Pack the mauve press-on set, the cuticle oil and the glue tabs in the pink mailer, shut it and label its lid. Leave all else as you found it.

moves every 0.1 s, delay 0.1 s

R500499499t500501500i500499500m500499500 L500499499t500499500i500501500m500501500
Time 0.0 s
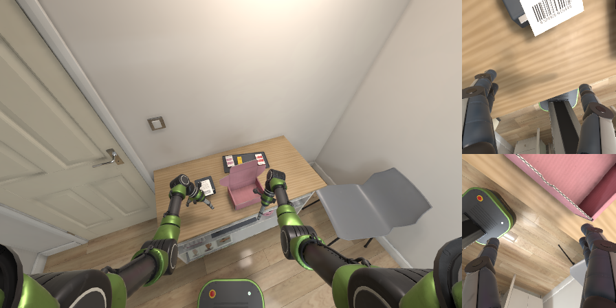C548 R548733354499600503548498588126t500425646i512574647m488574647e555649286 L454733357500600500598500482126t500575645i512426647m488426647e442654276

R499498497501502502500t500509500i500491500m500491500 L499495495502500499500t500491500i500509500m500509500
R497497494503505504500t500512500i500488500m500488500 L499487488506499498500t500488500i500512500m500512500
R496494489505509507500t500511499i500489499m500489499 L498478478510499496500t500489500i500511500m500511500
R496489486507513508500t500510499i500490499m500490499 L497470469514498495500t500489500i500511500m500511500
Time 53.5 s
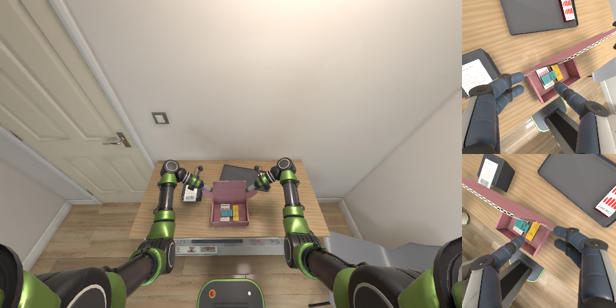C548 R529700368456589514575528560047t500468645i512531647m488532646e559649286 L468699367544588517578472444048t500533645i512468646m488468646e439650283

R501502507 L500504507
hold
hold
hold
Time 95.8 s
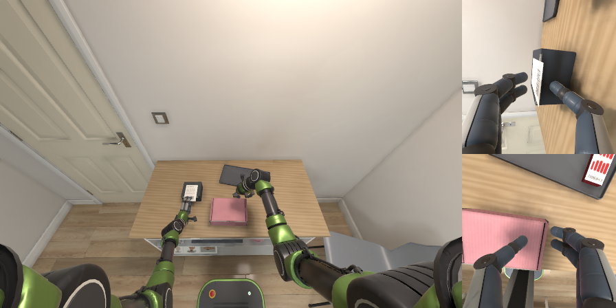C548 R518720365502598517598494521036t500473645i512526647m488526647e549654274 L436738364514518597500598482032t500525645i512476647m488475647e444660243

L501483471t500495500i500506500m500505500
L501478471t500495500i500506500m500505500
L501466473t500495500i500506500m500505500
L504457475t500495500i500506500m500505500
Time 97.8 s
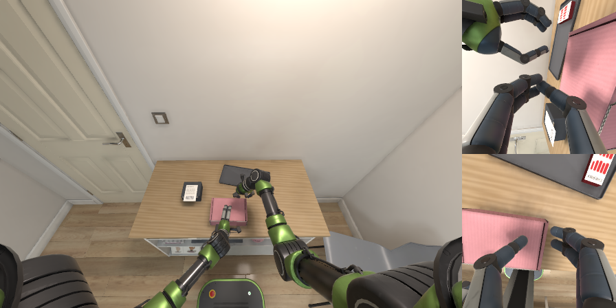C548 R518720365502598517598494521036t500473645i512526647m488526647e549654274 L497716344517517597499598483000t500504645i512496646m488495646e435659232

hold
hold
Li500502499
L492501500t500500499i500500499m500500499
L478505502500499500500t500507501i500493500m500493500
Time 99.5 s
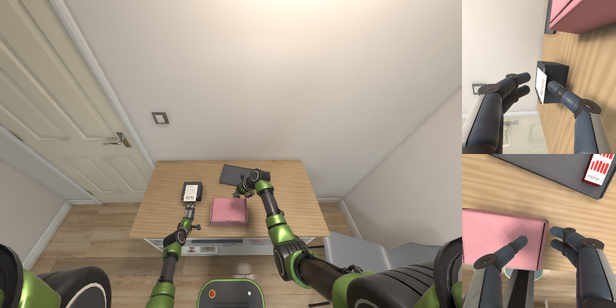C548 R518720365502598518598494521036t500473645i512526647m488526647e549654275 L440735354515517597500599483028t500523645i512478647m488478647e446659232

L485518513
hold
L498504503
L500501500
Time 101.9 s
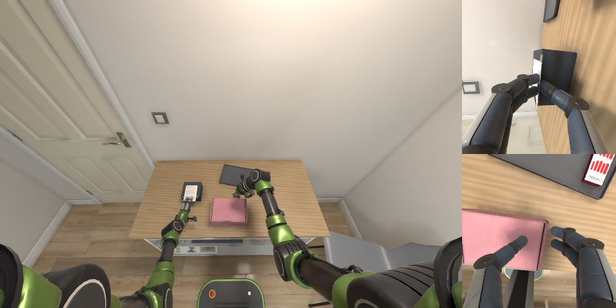C548 R518720365502598517598494521036t500473645i512526647m488526647e549654274 L436738363514518597500598482000t500506643i512493647m488493646e444660243

L500483469
L501477471t500490495i500514493m500512494
L501466474
L504457477
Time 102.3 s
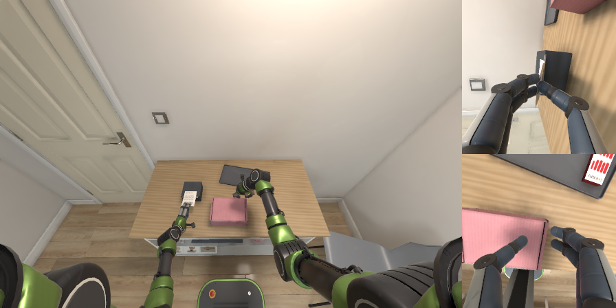C548 R518720366502598517598494521036t500473645i512526647m488526647e549654275 L436731354514518597500598482000t500505643i512494646m488493646e447659231

L519458482
L538467486
L554479490501501500500
L563487493
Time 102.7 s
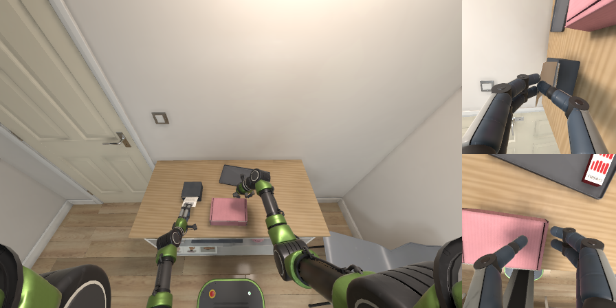C548 R518720366502598517598494521036t500473645i512526647m488526647e549654275 L445720349514518597499598482000t500506643i512494646m488493646e447657219

L566493494501502499500
L568494495
L568495494
L568495494
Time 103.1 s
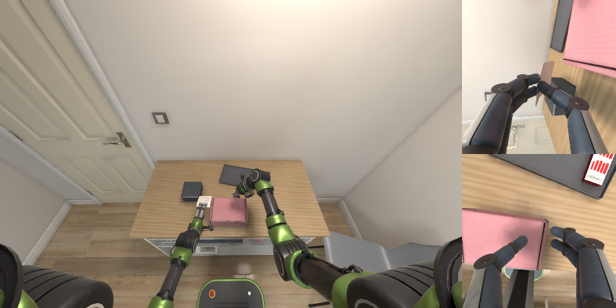C548 R518720366502598517598494521036t500473645i512526647m488526647e549654275 L468718347515518597500598482000t500506643i512494646m488493646e437657219

L568495493500501500500
L566496494500502500500t500490496
L559496494
L548497495
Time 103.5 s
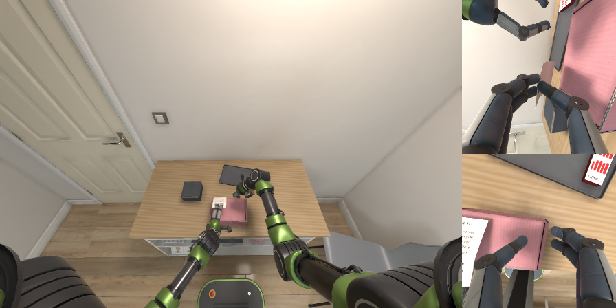C548 R518720365502598517598494521036t500473645i512526647m488526647e549654275 L489717345516517597499598482000t500506643i512494646m488494646e434658228

L531498497
hold
L505499499
hold
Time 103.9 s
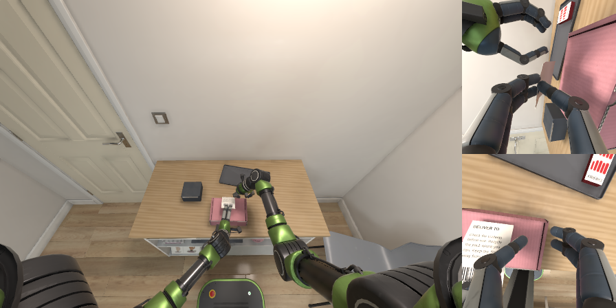C548 R518720365502598517598494521036t500473645i512526647m488526647e549654274 L497716344517518597499598482000t500506643i512494646m488494646e435659232

hold
R493503494500501500500 L500510499500501500500
R487506490500502500500 L501520499
R482508490500502500500 L501523499
R481507492 L501519499500501500500
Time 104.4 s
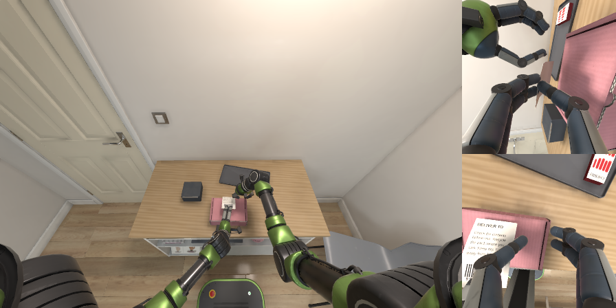C548 R516721364502598517598494520036t500473645i512526647m488526647e548655273 L497720344517518597499598482000t500506643i512494646m488494646e436659233

R482506495 L501514499499501500500
R483505496 L500511498497501500500
R485505496 L500508497495500500500
R486505496 L500506497493500500500
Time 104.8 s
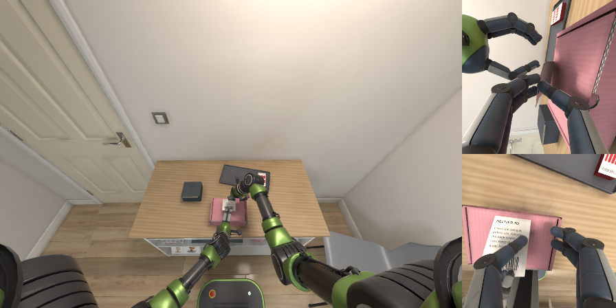C548 R510724362502598517598494519036t500473645i512526647m488526647e547655273 L497725344518519596499598481000t500506643i512494646m488494646e437659234

R488505496 L500505497492500500500
R488504496 L500504496492500500500t500491497i500515493m500513494
R489505496 L500504496492500500500
R489505496 L500504497492500501500
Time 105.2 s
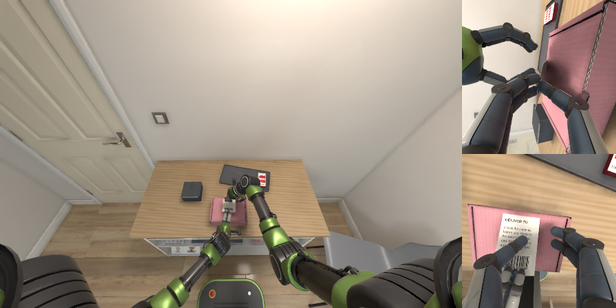C548 R506725361502598517598494519036t500473645i512526647m488526647e545655273 L497727343518527594499596472000t500506644i512494646m488494646e437659234

R490505496 L500504498492500501500
R490505497 L501504498492500500500
R490505496 L501504498493500500500
R490506496 L501504498493500500500
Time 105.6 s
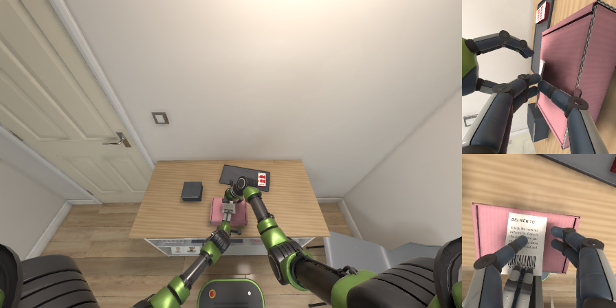C548 R502727360502598517598494519036t500473645i512526647m488526647e544654273 L497729343518536592499593464000t500506644i512495646m488494646e438660235

R491506496 L500504499492500500500
R493506496 L500504499492500500500
R494506496 L500504499492500500500
R495505496 L500504499493500501500
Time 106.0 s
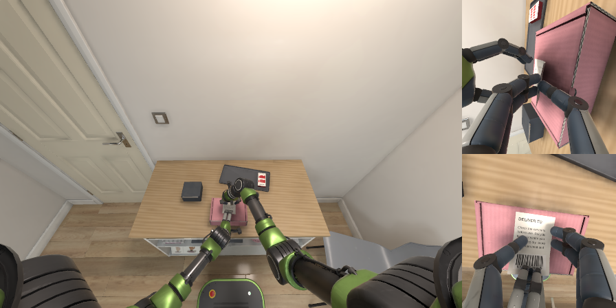C548 R499730359502598517598494519036t500473645i512526647m488526647e543654274 L497731342518544588498590456000t500506644i512495646m488494646e440660236

R496505497 L500503499493500501500
R497505497 L500503500493500500500
R498506497 L501503500493500500500
R499506497 L501503500493500500500
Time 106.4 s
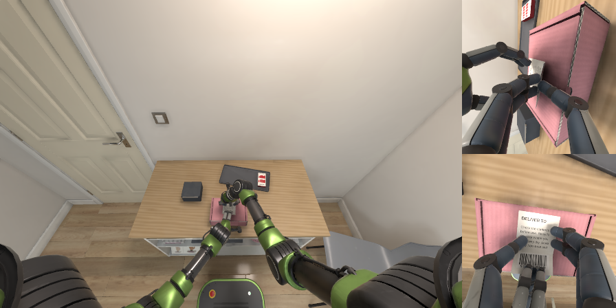C548 R498732359502598517598494519036t500473645i512526647m488526647e543654274 L497732342518551584498586448000t500506644i512495646m488494646e441660238

R499508498 L500503499494500500500
R500510498
R500512499
R500513499 L500501500499500501500
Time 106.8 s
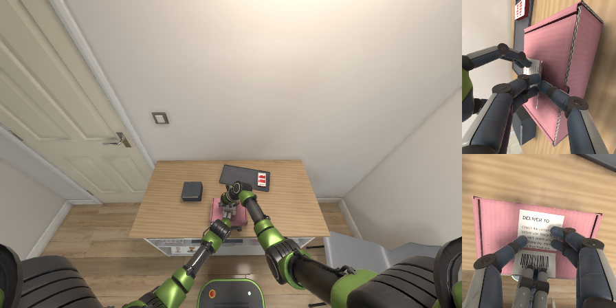C548 R498735358502598517598494519036t500473645i512526647m488526647e543654274 L497733342518556581498582443000t500507644i512494646m488494646e442660239

hold
R501509499t500498501
hold
Rt500497502
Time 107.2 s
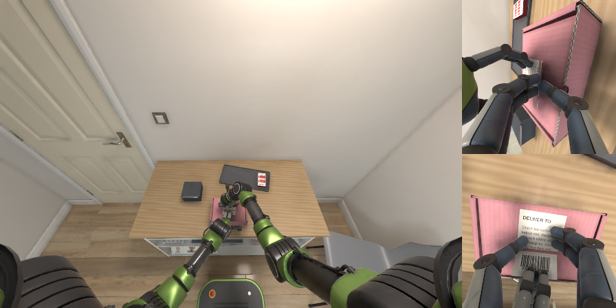C548 R497736359502598517598495519035t500475644i512526647m488527646e542653276 L497734343517557581497582443000t500507645i512495646m488495646e442660241

Rm500498500
hold
Rt500496503m500498501 L500498500t500494497i500507496m500505497
Rt500495503m500497501 L500497500t500499500i500501500m500501500
L500496499t500502500i500498500m500498500
Rt500494502 L500496497t500503500i500497500m500497500
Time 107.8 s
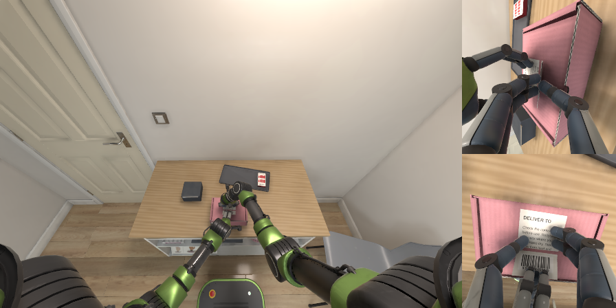C548 R497735359501599517598496519034t500475645i512526647m488527647e542653276 L497733343517557581497582443000t500508645i512494647m488494646e442660241

Rm500497500 L500497495t500503500i500496500m500496500
Rt500494502 L500498493t500504499i500493500m500494500
Rt500493502m500497500 L500499491t500503498m500495500
L500499489t500502498m500496500
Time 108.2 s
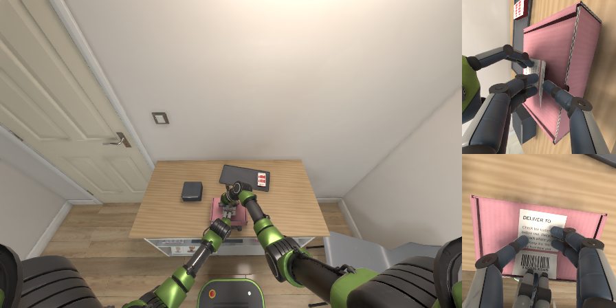C548 R497735359501599517598496519035t500475645i512526647m488527647e542653276 L497733342517557581497582443010t500516647i512489647m488489646e442660240

Rm500497500 L500499488
Rt500492502 L500499488t500498498
Rm500497500 L500498487t500496498
L500498488t500496498
